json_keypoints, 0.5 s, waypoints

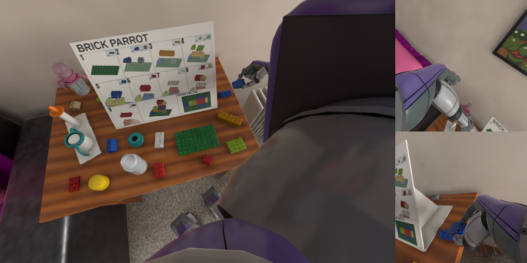R 333 -460 64, 21 73 -64, 94 -34 -8, 14, tips 14 29 123, 15 70 125, 7 45 63, -10 43 56. L 418 336 464, 40 -83 -39, -90 -43 -4, 96, tips 15 12 123, 21 -106 124, 4 -106 125, -13 -107 122. Base. Head -40 66. Camera 116 -38 550, 31 -26 -91, -64 -77 0
{"right": {"points": [307.6, -548.5, 141.7, 317.2, -454.8, 65.6, 348.7, -466.0, 63.0], "thumb": [14.4, 28.8, 123.4], "index": [14.9, 69.7, 124.9], "middle": [6.7, 44.9, 63.2], "ring": [-10.1, 42.6, 56.2]}, "left": {"points": [369.5, 435.5, 511.2, 365.7, 311.6, 462.3, 470.6, 361.0, 466.5], "thumb": [15.0, 12.0, 123.1], "index": [21.1, -105.6, 124.2], "middle": [4.0, -106.2, 125.3], "ring": [-12.5, -106.9, 121.5]}, "base": [0.0, 0.0, 0.000], "head": [-0.696, 1.152]}

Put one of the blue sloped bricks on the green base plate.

{"right": {"points": [232.5, -456.0, 150.1, 245.1, -363.8, 73.7, 264.1, -369.9, 72.1], "thumb": [21.4, 66.8, 105.4], "index": [22.4, 28.1, 104.5], "middle": [6.7, 44.9, 62.2], "ring": [-10.1, 43.6, 55.2]}, "left": {"points": [369.6, 435.6, 511.2, 365.7, 311.7, 462.2, 470.6, 361.1, 466.4]}, "base": [-0.1, 0.0, 0.000]}
